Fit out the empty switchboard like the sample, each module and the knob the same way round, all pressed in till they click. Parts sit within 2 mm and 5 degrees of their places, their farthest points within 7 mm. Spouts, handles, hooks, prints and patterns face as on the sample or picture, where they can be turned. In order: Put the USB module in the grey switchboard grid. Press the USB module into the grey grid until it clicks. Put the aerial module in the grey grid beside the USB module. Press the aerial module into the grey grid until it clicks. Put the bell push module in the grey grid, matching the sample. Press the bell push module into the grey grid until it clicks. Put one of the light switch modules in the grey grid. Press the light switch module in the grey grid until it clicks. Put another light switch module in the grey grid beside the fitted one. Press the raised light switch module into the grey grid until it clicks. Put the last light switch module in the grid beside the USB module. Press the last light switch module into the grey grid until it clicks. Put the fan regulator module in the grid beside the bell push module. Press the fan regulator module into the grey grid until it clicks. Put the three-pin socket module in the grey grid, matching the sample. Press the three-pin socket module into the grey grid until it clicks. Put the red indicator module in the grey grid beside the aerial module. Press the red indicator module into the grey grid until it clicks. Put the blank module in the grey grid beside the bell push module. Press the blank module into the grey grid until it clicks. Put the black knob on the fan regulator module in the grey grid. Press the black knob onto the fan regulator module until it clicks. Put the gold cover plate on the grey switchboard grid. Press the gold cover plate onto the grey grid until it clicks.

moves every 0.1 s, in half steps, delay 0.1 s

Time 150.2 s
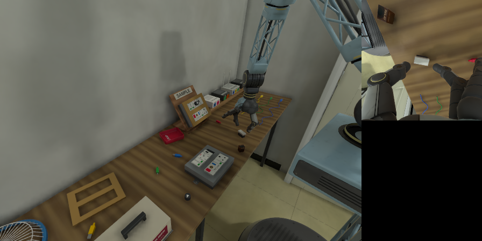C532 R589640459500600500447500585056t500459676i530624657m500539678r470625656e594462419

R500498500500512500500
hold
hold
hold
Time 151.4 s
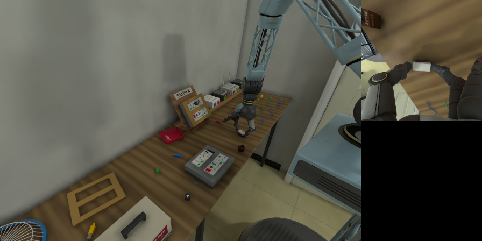C532 R589649458500600500457500590046t500464676i530624657m500533678r470624658e592469427

Rt500506499i500497503m500490498r500497502
R500500500t500509498i500493506m500485496r500494505
R500498500t500509498i500492506r500493505
R500488500t500510498i500491507r500494504
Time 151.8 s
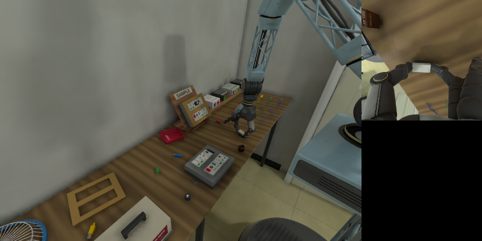C532 R589650458500600500457500590041t500466676i530620661m500530678r470617664e592469427

R499474499t500509498i500493505m500488497r500496503
R493452493500498500500t500508498i500493505m500489497
R482434484500494500500t500507498i500496503m500490497r500502499
R461422466500488500500i500497502m500491498
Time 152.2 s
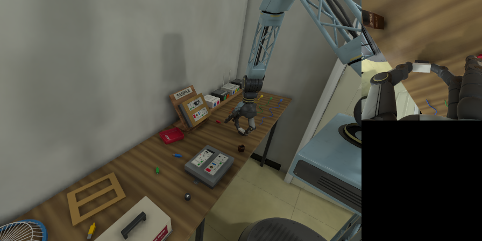C532 R588645458500600500456500590040t500467676i530610669m500530678r470608671e592465422

R440424450500482500500t500506499i500499500
R421448432499480499500
R411474422499478499500r500499500
R404492418500478500500
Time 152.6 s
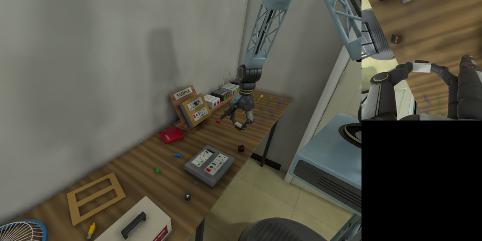C532 R577630448499600500446499584041t500467676i530603673m500531678r470609670e589454403

R404498418500480500500m500491498r500498501
R404500418500480500500t500505499m500492498r500495503
R405500420500480500500i500507495
R413502427500480500500i500508495e457506443
